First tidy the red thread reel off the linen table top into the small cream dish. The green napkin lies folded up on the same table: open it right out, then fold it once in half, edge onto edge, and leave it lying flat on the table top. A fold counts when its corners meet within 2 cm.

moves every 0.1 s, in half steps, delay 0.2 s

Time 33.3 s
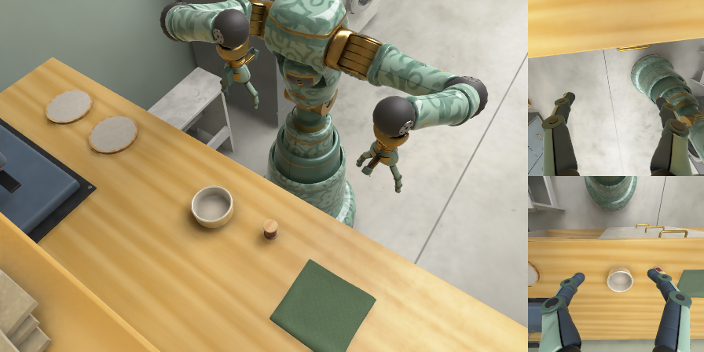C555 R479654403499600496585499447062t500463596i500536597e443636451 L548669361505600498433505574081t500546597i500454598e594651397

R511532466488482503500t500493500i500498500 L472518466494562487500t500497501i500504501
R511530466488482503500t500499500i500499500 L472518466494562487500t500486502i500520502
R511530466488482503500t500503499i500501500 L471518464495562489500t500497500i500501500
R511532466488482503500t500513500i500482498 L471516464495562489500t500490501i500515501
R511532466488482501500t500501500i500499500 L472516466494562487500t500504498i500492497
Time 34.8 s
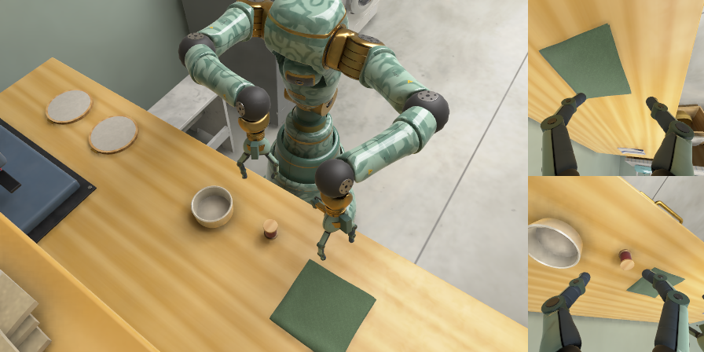C555 R488681371501594466600497495052t500468597i500531597e453648439 L526685330508593465586511549060t500536596i500465597e571648386

R509532466490484503500 L474516466494560487500t500499500i500502500
R508526471490484503500 L477514471495554489500t500497500i500507500
R507520479492488502500 L481510478495542491500t500501500i500499500
R506510490496494501500 L489504489498526494500
R501504498498498501500
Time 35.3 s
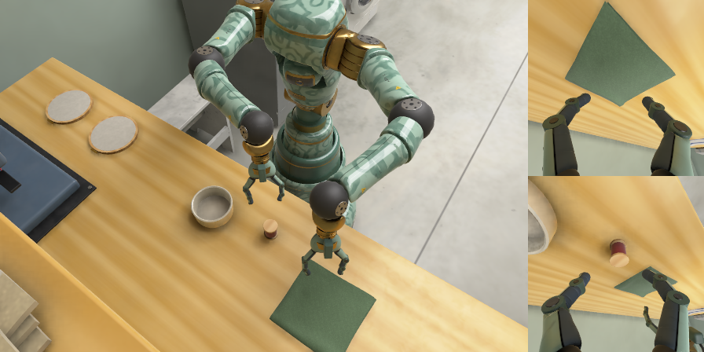C555 R490689361505590457599500511052t500468597i500531597e457655435 L519690320498591460600502498051t500532596i500470597e564650384

hold
R499498504 L502498506498500501500
hold
hold
L499498502
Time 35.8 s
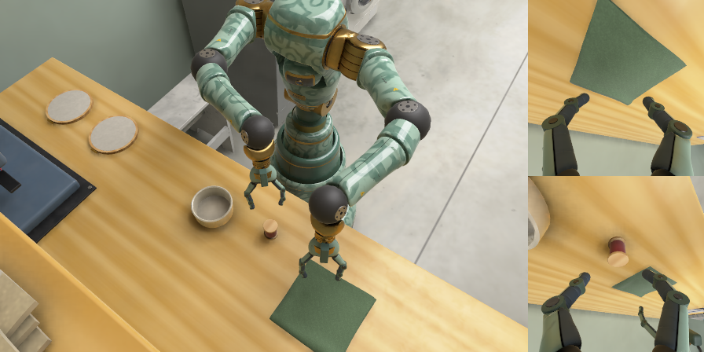C555 R491690360505590456599500513052t500468597i500531597e459656435 L518690319496591459600500490054t500533596i500468597e563651383

hold
R500498506
R500496508
hold
hold
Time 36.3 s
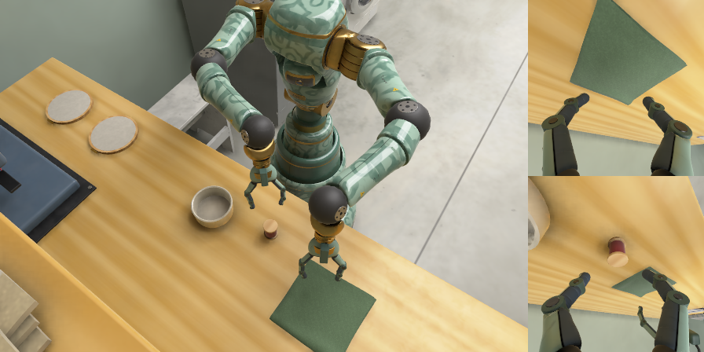C555 R491690360505590457599500513052t500468597i500531597e459656435 L518690318496591459600500490054t500533596i500468597e563651383

R499502502t500501500i500499500
R501524489t500504500i500494500
R506546476500498500500t500510499i500486499
R509552473t500502500i500496500 L501498504
R506548478t500509499i500488498
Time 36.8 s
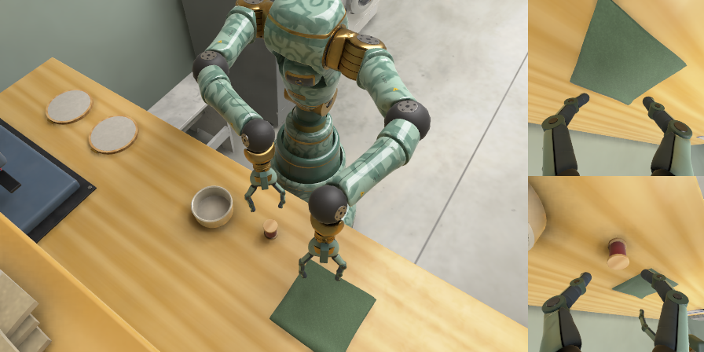C555 R491693358505590457599500513047t500470597i500529597e459657434 L518690319496591459600500490054t500533596i500468597e563651383

R503542482t500498500i500505500
R503534487
R501518496i500507501
hold
Rt500499500
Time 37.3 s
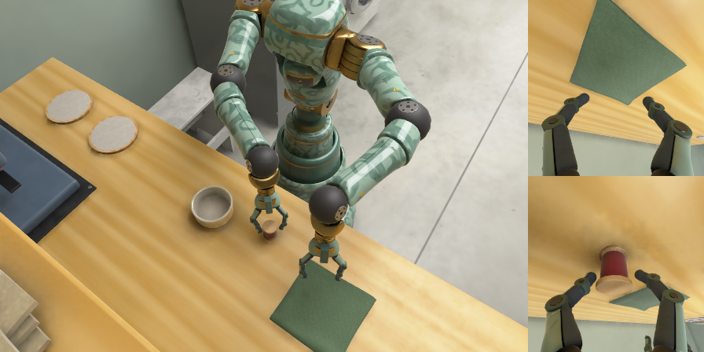C555 R493705352506590457599500513040t500474596i500525596e469665431 L518690319496591459600500490054t500533596i500468597e563651383

Rt500506500i500494500
Rt500512500i500488500
Rt500512500i500488500
Rt500505499i500493498
Rt500509497i500484495
Rt500515494i500475490
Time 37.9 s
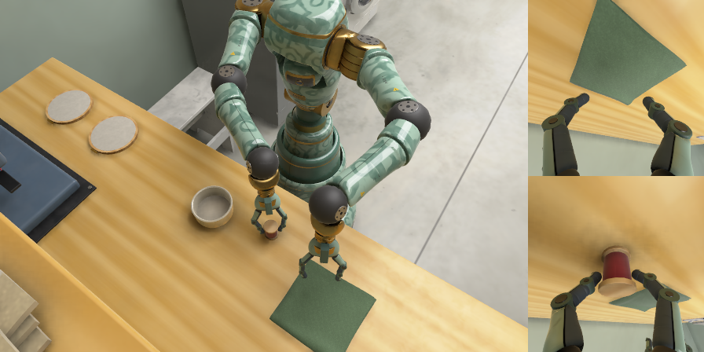C555 R492705352506590457599500513029t500481597i500521597e469666431 L518690319496591459600500490054t500533596i500468597e563651383

Rt500517494i500476490
Rt500518493i500475489
hold
hold
R499478504
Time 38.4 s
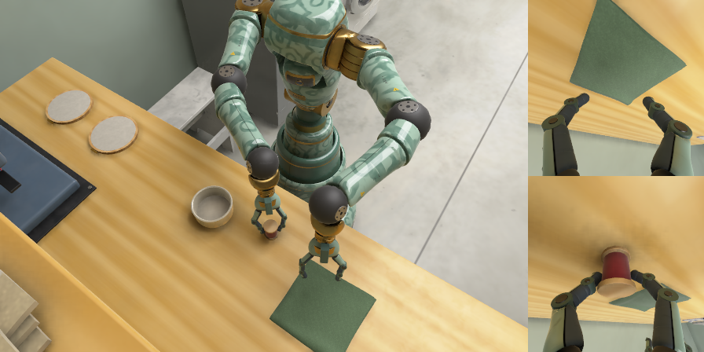C555 R493705352506590457599500513027t500481596i500519597e469666431 L518690319496591459600500490054t500533596i500468597e563651383

R499456504e507474502
R498434507e508460500
R491422511500502500500
R465428522499508498500
R437444536499516498500
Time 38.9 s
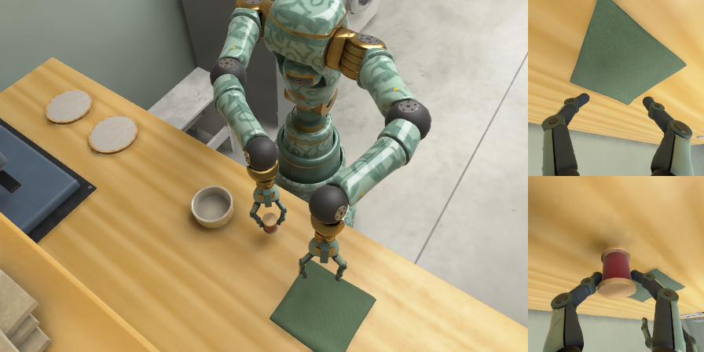C555 R492695352506590457599500513027t500481596i500519597e470660431 L518690318496591459600500490054t500533596i500468597e563651383

R411466547500520500500
R399488553500524500500
R395498554500526500500e416494548
R400502553500524500500e427498549
R428516541500516500500e449508535
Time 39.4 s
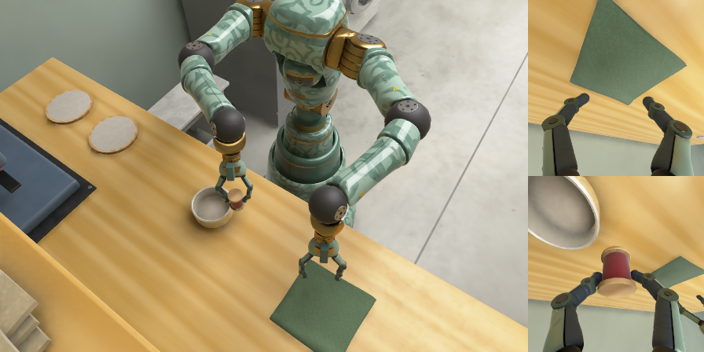C555 R471685362499590456600499496027t500481596i500519597e451654439 L518690319496591459600500490054t500533596i500468597e563651383

R459530524500510500500e472514520
R482522511e489512505
R495508505
R499500504
hold
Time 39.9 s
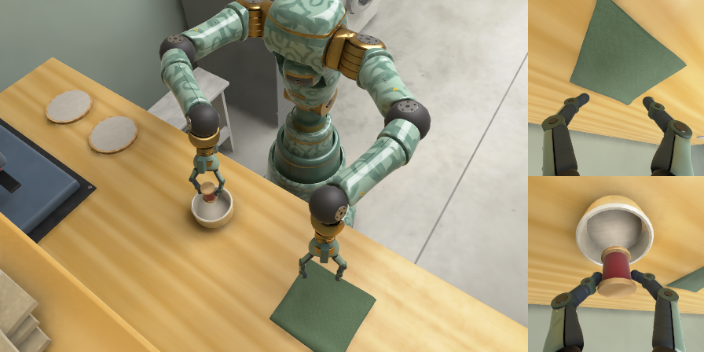C555 R458690369494590457599500485027t500481596i500519597e439655447 L518690318496591459600500490054t500533596i500468597e563651383

R499502504
R501526504
R501550504
R499550504
R499538504
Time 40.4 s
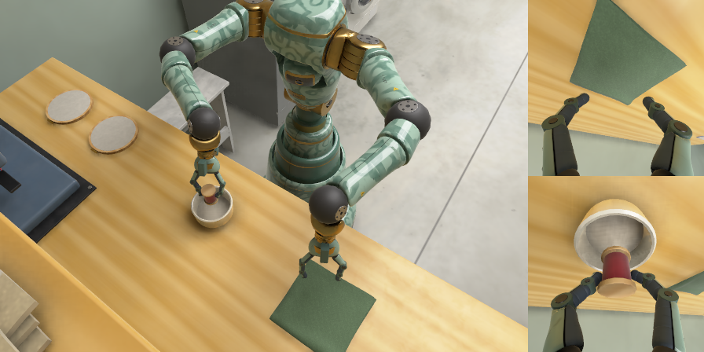C555 R458694369494590457599500485027t500481596i500519597e438656447 L518690319496591459600500490054t500533596i500468597e563651383

R501528504
R501524504t500513495i500481493
R501514504t500505499i500493499
Rt500499500i500501500
Rt500497500i500503500
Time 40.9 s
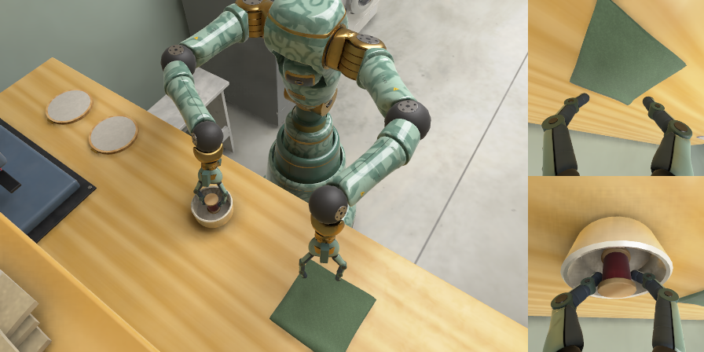C555 R458703369494590457599500485027t500481596i500519597e438662447 L518690319496591459600500490054t500533596i500468597e563651383

Rt500495500i500505500
Rt500492500i500507500
Rt500494500i500505500
Rt500497500
hold
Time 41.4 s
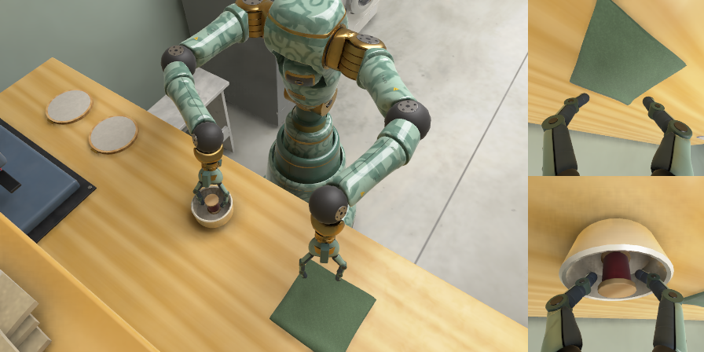C555 R458704369494590457599500485041t500474596i500525597e438662447 L518690319496591459600500490054t500533596i500468597e563651383

hold
R499470504 L502512491498500499500
R500438506 L504528478496500499500
R507412517e500452506 L505544465492500500500
R516404535 L506552461490500501500
R532434570 L507544471492500502500
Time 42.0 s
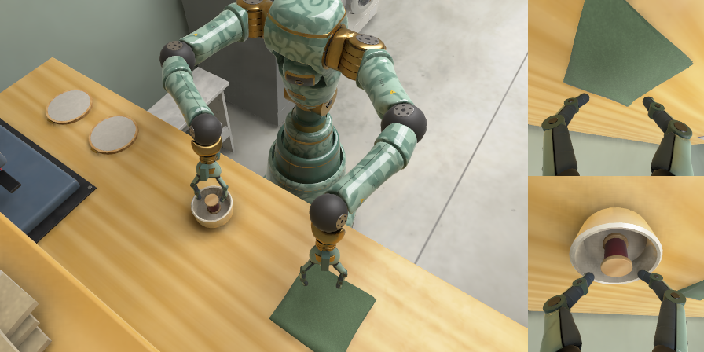C555 R458695370494590457599500485044t500472596i500527597e438659448 L518695315496590457600500490054t500533596i500468597e561653383

R546476599 L503530487496500501500
R552496614 L499522496
R551504610502500499500t500505500i500495500e475486538 L500520500
R537512575512502499500 L500518500
R518516536524504496500t500505500i500495500 L500518500
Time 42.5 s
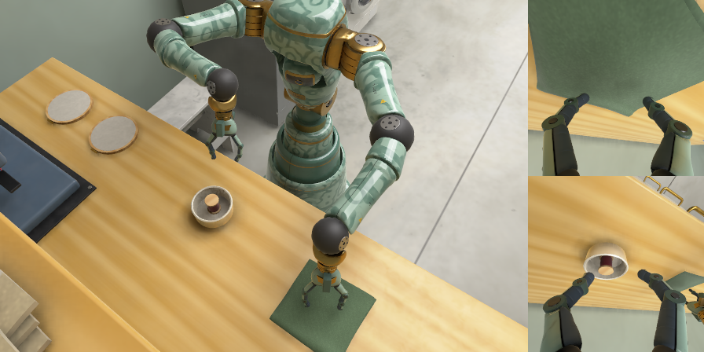C555 R468684392494590456599500485044t500473596i500527597e431650457 L519705308496588453600500491054t500533596i500468597e557659381

R506516513526504495500t500505500i500495500 L500516500
R502514506522504496500t500505500i500495500 L501512502
R501506504512502499500t500501500i500498500
R501500502504500499500t500506499i500490498
Rt500501500i500499500
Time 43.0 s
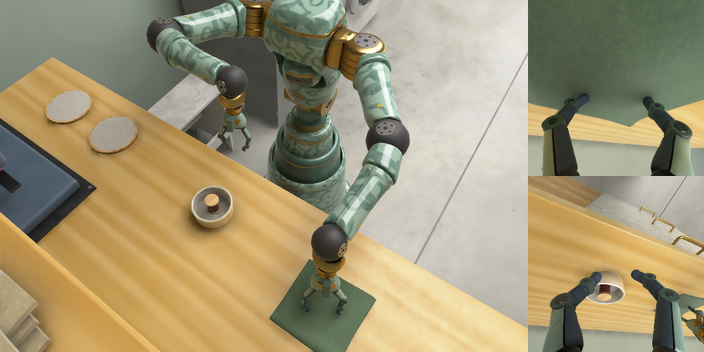C555 R472688399495596474598500481028t500481596i500520597e431649457 L519710307496588453600500491054t500533596i500468597e555662381

Rt500507498i500490497 Li500499500
Rt500499501i500502501
hold
Rt500497501 L500498506
L500496508
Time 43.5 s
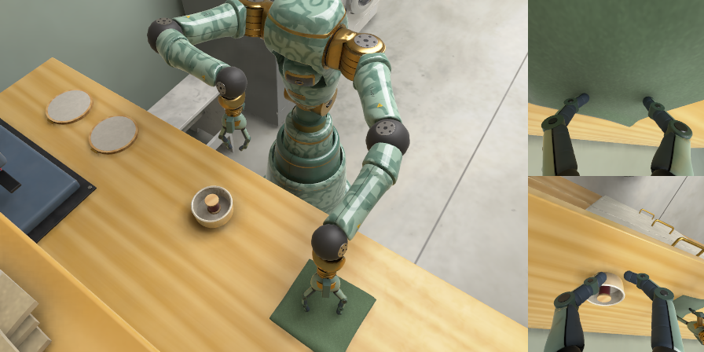C555 R472688399496597474598500482019t500484596i500514596e431649457 L519710307495588453600500491054t500533596i500468597e555662381

Ri500501500 L500496508
hold
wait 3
L501500504
L501502504
L499502504
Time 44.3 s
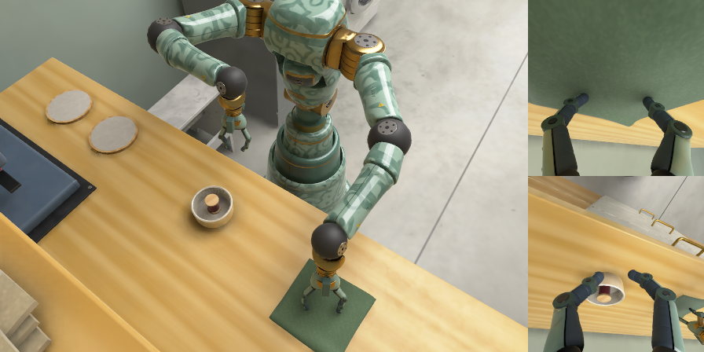C555 R472688399496597474598500482024t500482596i500517597e431649457 L519709308496588453600500491055t500533596i500467597e556662381

L498504507502494499500
L495502512504486499500
R499500502 L490502517506478498500i500500501
L487504522508468500500
L481504528511464501500i500499501
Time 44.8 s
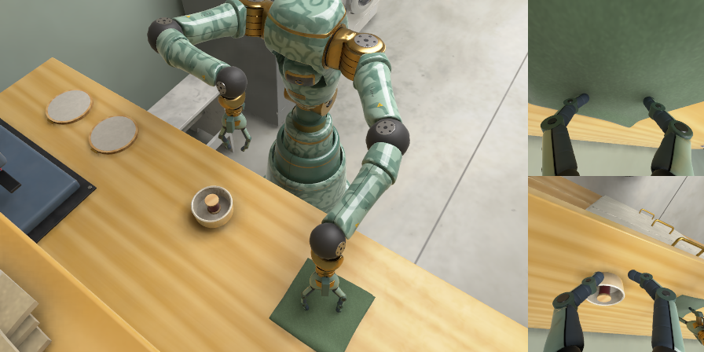C555 R472688399496597474598500482024t500482596i500517597e431649457 L519710309498589454600500495055t500533596i500468596e555662381

L477504536513464501500
L474504542511464501500t500498501i500497501
L472504547511462501500
L470504548511462501500
L470504548511464503500
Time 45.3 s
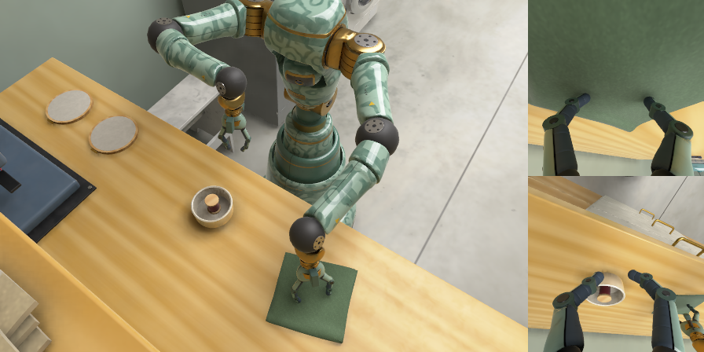C555 R472689399496597474598500482024t500482596i500517597e431650457 L514710316509592463596501526054t500534596i500469597e549661381

L470502548510464506500t500499500
L470502550510462506500i500499500
L470500550510462506500t500498500i500502500
L472500549508462506500t500493500i500511500
L472500547508462506500t500488499i500519498
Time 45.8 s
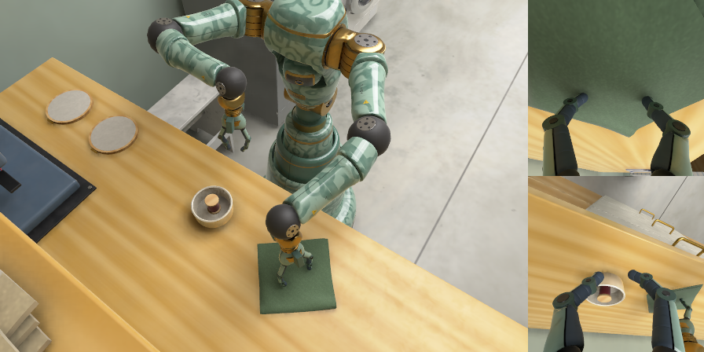C555 R472689399496597474598500482024t500482596i500517597e431650457 L506710327516596476582501558055t500532597i500466597e545660381

L472498547508464506500t500488499i500519498
L470498548507464509500i500511498
L472496547505462509500t500493499i500507499
L476496542505462509500t500495499
L481500534505464509500t500497500i500501501
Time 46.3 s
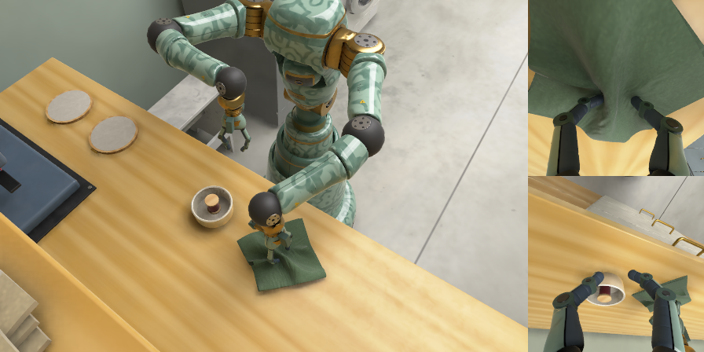C555 R472689399496597474598500482024t500482596i500517597e431650457 L498709339516598488558500582025t500520596i500484595e542660382

L487502527505470509500t500510501i500489502
L489502520504476507500t500518501i500481501
L493500512501484504500t500519500i500481500
L498500507t500515500i500483500
Lt500510499i500486499
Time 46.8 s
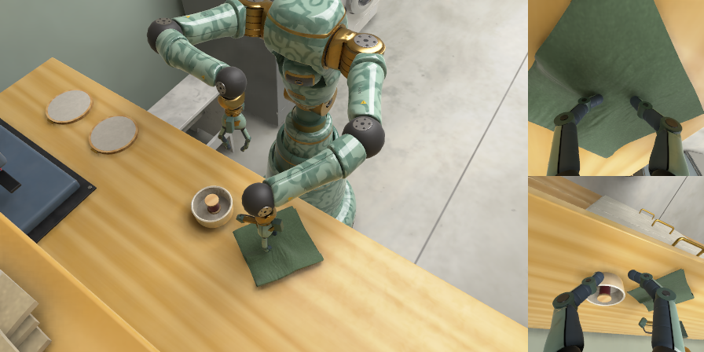C555 R472689399496597474598500482024t500482596i500517597e431649457 L493710347510599496531500595032t500523596i500480596e542660382

Li500489499
hold
Lt500501500i500495500
L501500504t500499500i500498500
L501502504500498500500t500498501i500500501
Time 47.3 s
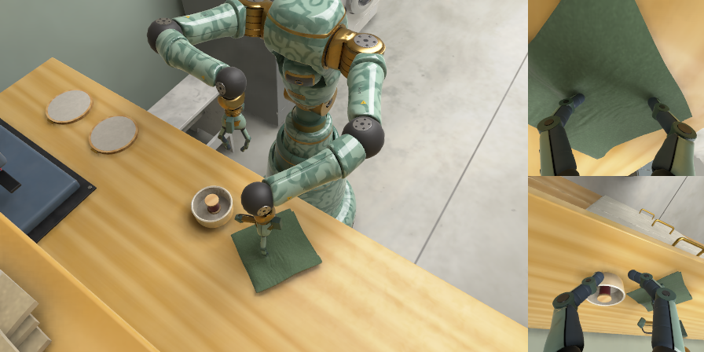C555 R472689399496597474598500482024t500482596i500517597e431650457 L492710348510599497528500596065t500538595i500462596e542661382

L496502507500488500500t500497501i500502501
L487502514500478500500t500496501i500503501
L484504517500474500500t500495501i500505501
L484504517500474500500i500506501
L484504519500472500500t500496501i500507501
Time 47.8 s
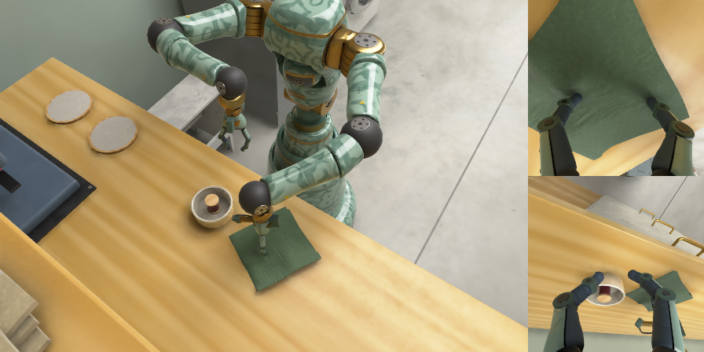C555 R472689399496597474598500482024t500482596i500517597e431650457 L491710349510599498517500598064t500536596i500461596e541661382

L484504517500474500500i500508500
L489504513500484500500t500498500i500508500
L496504507i500508500
Lt500499500
Li500506501
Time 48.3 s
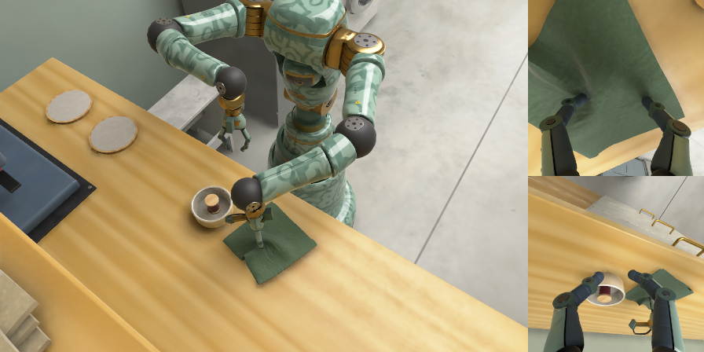C555 R472689399496597474598500482024t500482596i500517597e431650457 L487710352511599501498500600055t500532596i500466596e538661382

Lt500499500
L501498504
L501494504500504500500
L501490504500510500500
L501484504498512501500t500501500i500502500
L504480507t500492500i500510500
L509482516498492507500t500490500i500512500
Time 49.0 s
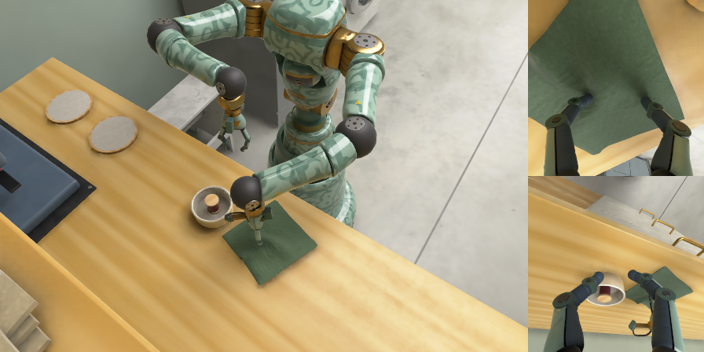C555 R472689399496597474598500482024t500482596i500517597e431650457 L487708352511599500503500600048t500531596i500472597e539661382

L511490526496474514500t500490500i500512500
L515494531493462519500t500490500i500506499
L517496533493458519500t500495500i500504499
L517498533493456519500
L516498535493454521500t500496499i500509498
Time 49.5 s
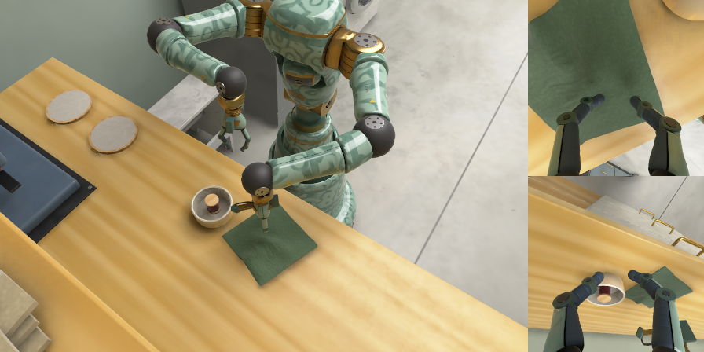C555 R472689399496597474598500482024t500482596i500517597e431649457 L489706357500600496484504599023t500518596i500484597e547659381

L516498535493454521500t500498500i500500501e549500503
L518498534493454521500e543496505
L515500533493456519500i500496501
L512502530494462516500
L510510520497476511500
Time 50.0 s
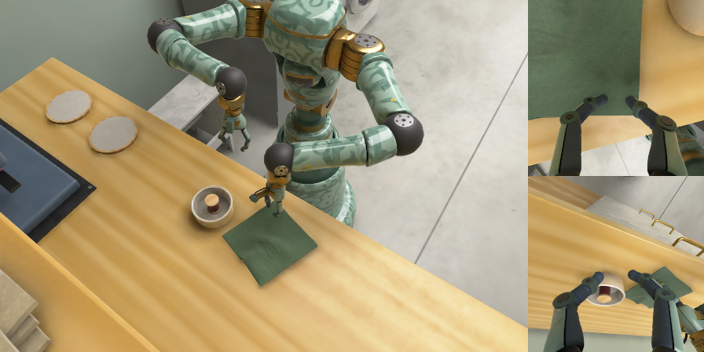C555 R472689399496597474598500482024t500482596i500517597e431650457 L494706366485598487444503583018t500515596i500486597e561659382

L505514509499488504500
L501514504
L499510504
hold
hold
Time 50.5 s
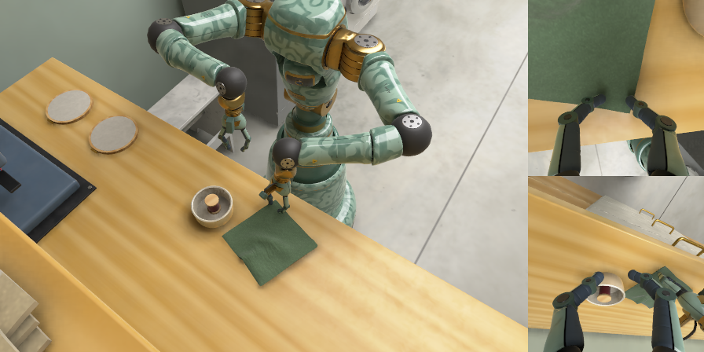C555 R472689399496597474598500482024t500482596i500517597e431650457 L495709369481597482431500573020t500515596i500485597e566661382

L501498502
hold
hold
hold
L501498502
L500498500
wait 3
L505502503
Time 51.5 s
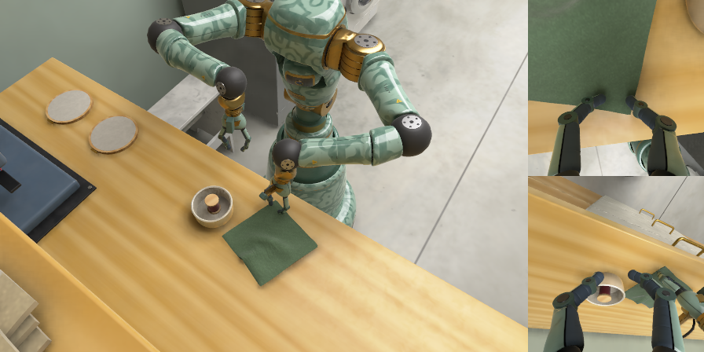C555 R472689399496597474598500482024t500482596i500517597e431650457 L495709368481597482432501573020t500515596i500485597e566661382

L509504504
L507504504
L503504503
hold
Lt500497500i500503500
Lt500496499i500507498
L503502503t500491497i500514495
Lt500486494i500520491
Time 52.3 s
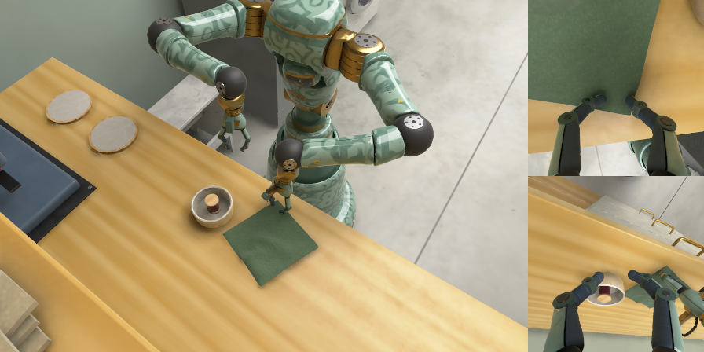C555 R472689399496597474598500482024t500482596i500517597e431650457 L496709369481597482432500573018t500515596i500486596e567661383

hold
L501500502t500491497i500511495
hold
L499502502i500512494
Lt500491496
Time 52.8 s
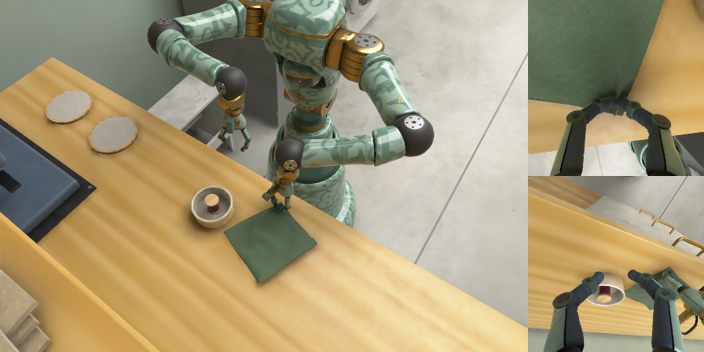C555 R472689399496597474598500482024t500482596i500517597e431650457 L497710369481597482432500573000t500506594i500496593e567661383

L501502502i500513493
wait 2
L501490502
L500480500
L498470494t500490495
L497462488
L497458482i500514493
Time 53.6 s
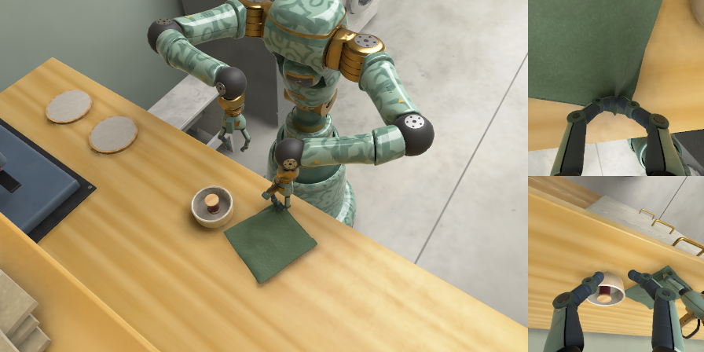C555 R472689399496597474598500482024t500482596i500517597e431650457 L497708368482597482432500573000t500506595i500496594e567661383

L497460480
L497474488
L499490498
Lt500489495
hold
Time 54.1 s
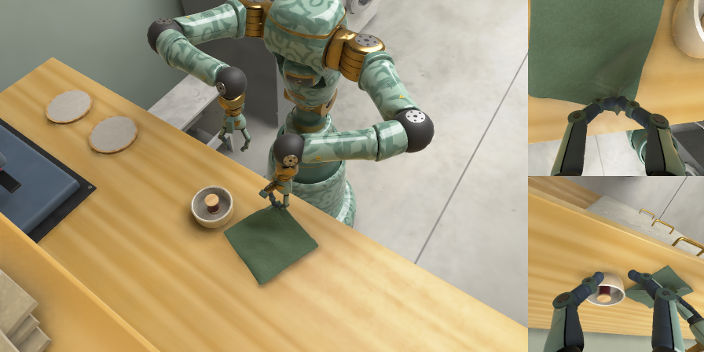C555 R472689399496597474598500482024t500482596i500517597e431650457 L496699364481597482432500573000t500506595i500496594e566658383

R502500501 L500496500498502501500
R515504494 L496486487499514502500i500515492
R533510483 L491476469498528507500t500489494
R550516472 L485464452496544509500
R561522464 L482454443494554510500t500488494
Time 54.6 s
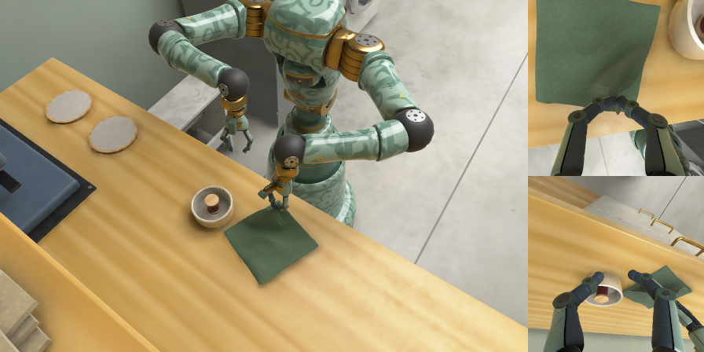C555 R474689398496597474598500482024t500482596i500517597e432650455 L495697362479596483437500578000t500506595i500496595e566658383

R562524460 L484444442493558512500
R557522457498504501500 L483436447491556513500
R543518461494510502500 L484428457487542514500e466476499
R530514465490516503500e542506472 L486420464483530515500
R522514467488520503500e539504477 L488412472481524516500
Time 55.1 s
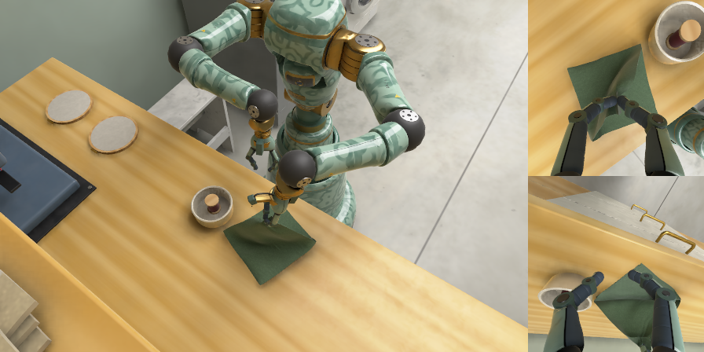C555 R490695387495596474598500480024t500482596i500517597e445653443 L491683346462592491480501598000t500506595i500496595e561656382

R519514466488520503500e538506479 L489412476483522515500
R519514464488520503500 L491414475483522515500
R517514464488518503500 L490414478483522515500
R515512471490514503500 L491430484487518512500
R511508478492512502500 L493446490490514509500
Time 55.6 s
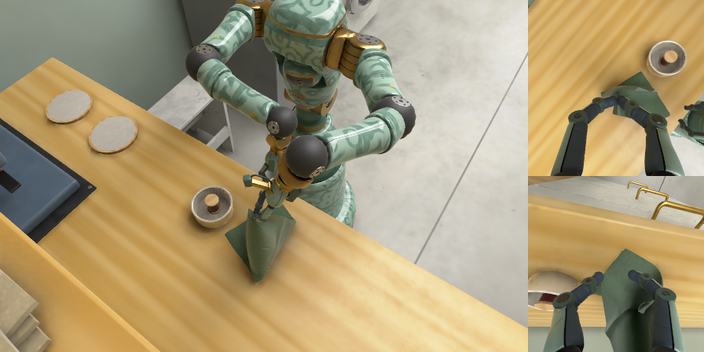C555 R495700376486593466593500462024t500482596i500517597e456654436 L487660338447584488501515599000t500506595i500496595e555648383

R506502490 L497470497
hold
hold
hold
hold
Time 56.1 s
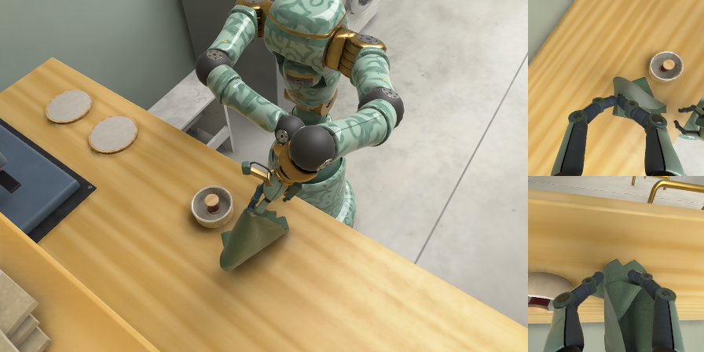C555 R497701372483591463590499456024t500482596i500517597e462656434 L486651335442580488508521597000t500506595i500496595e548644384

hold
hold
hold
hold
hold
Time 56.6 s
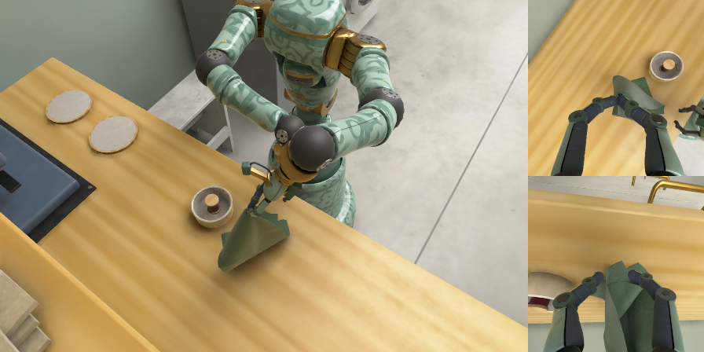C555 R497701372483591463590499456024t500482596i500517597e462656434 L486651335442580488508521597000t500506595i500496595e548644384

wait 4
R493506498500504500500
R486512494500510500500
R476516490500514500500
R471520485500516500500
R475516484500512500500
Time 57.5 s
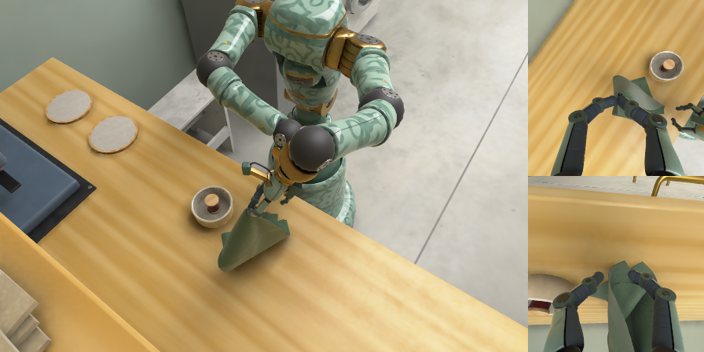C555 R495703370481591464588499452024t500482596i500517597e462657433 L486651335442580488508521598000t500506595i500496595e548644384

R481508484
R485504483
R487502485
R490500488
R492500492
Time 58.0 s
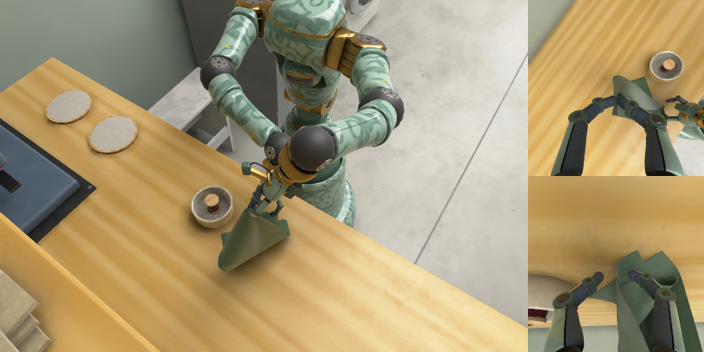C555 R490707365479592466584500446024t500482596i500517597e464660433 L486651335442580488508521598000t500506595i500496595e548644384

R495500497
hold
hold
Rt500505500i500495500
hold
Rt500505500i500495500
